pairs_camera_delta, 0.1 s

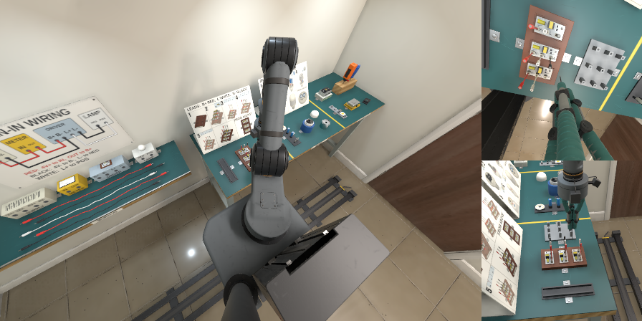R 113 -72 943, 0 52 85, -4 -85 52, 4. Camera 887, 0 -53 -85

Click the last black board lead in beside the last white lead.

position x=-15 y=+29 z=-11 rotation rx=-0.6 ry=-0.1 rz=+0.1 grip=-4
